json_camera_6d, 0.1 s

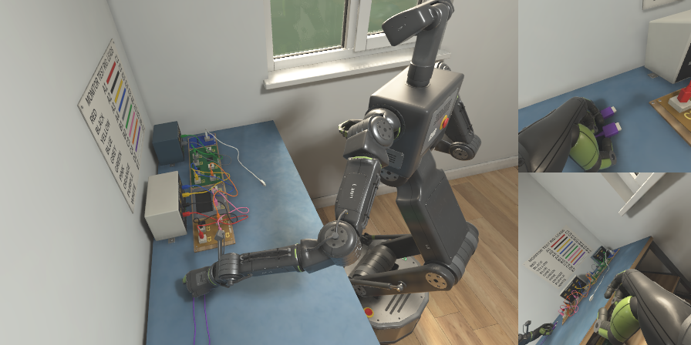R 365 -159 1329, -67 58 -46, -72 -39 57, 9, tips 18 30 106, 18 64 108, 7 44 74, -10 40 66, -21 39 60. L -181 346 1011, -1 44 90, 98 -18 10, 15, tips 17 -26 106, 17 -68 108, 6 -44 74, -10 -40 66, -21 -39 59. Base. Camera 898, -9 -76 -65
{"right": {"position": [0.365, -0.159, 1.329], "rotation": [-0.150, -0.713, -0.685, -0.723, -0.394, 0.568], "gripper": 0.009, "thumb": [0.018, 0.030, 0.106], "index": [0.018, 0.064, 0.108], "middle": [0.007, 0.044, 0.074], "ring": [-0.010, 0.040, 0.066], "little": [-0.021, 0.039, 0.060]}, "left": {"position": [-0.181, 0.346, 1.011], "rotation": [-0.208, -0.880, 0.427, 0.978, -0.183, 0.099], "gripper": 0.015, "thumb": [0.017, -0.026, 0.106], "index": [0.017, -0.068, 0.108], "middle": [0.006, -0.044, 0.074], "ring": [-0.010, -0.040, 0.066], "little": [-0.021, -0.039, 0.059]}, "base": [0.000, 0.000, 0.000]}

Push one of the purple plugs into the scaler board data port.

{"right": {"position": [0.365, -0.159, 1.329], "rotation": [-0.150, -0.714, -0.684, -0.723, -0.392, 0.569], "gripper": 0.009, "thumb": [0.018, 0.030, 0.106], "index": [0.018, 0.064, 0.108], "middle": [0.007, 0.044, 0.075], "ring": [-0.010, 0.040, 0.066], "little": [-0.021, 0.039, 0.059]}, "left": {"position": [-0.182, 0.343, 1.016], "rotation": [-0.207, -0.880, 0.427, 0.978, -0.183, 0.098], "gripper": 0.015, "thumb": [0.017, -0.026, 0.106], "index": [0.017, -0.068, 0.108], "middle": [0.006, -0.044, 0.074], "ring": [-0.010, -0.040, 0.066], "little": [-0.021, -0.039, 0.059]}, "base": [0.000, 0.000, 0.000]}
